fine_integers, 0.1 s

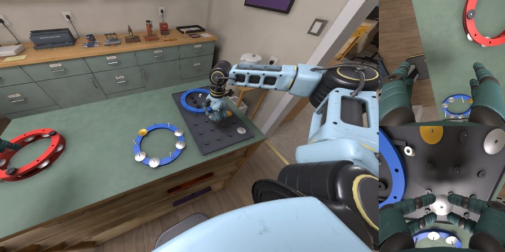R 457 -325 62, 0 -1 -100, -100 -6 0, 17, tips 19 -17 109, 19 17 108, -19 16 108, -19 -16 108. L 437 342 199, 0 0 -100, 98 -21 0, 112, tips 19 66 131, 19 -66 131, -19 -66 131, -19 66 131. Base. Head -26 49. Camera 123 -35 496, 59 -29 -76, -44 -90 0
45699,-32477,6155,22789,-21504,109,1725,1857,-1672,10855,1857,1674,10847,-1857,1647,10800,-1857,-1644,10834,43706,34209,19895,-24469,-19682,-19,11170,1857,6609,13105,1857,-6611,13102,-1857,-6610,13103,-1857,6611,13102,0,0,0,-4597,8561

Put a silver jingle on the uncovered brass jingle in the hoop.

48147,-24358,6096,23836,-20421,-68,235,1857,-1379,10753,1857,1176,10644,-1857,1251,10681,-1857,-1252,10615,43695,34215,19890,-24479,-19692,1,11170,1857,6609,13105,1857,-6611,13103,-1857,-6610,13103,-1857,6611,13102,-18,-20,0,-4588,8557
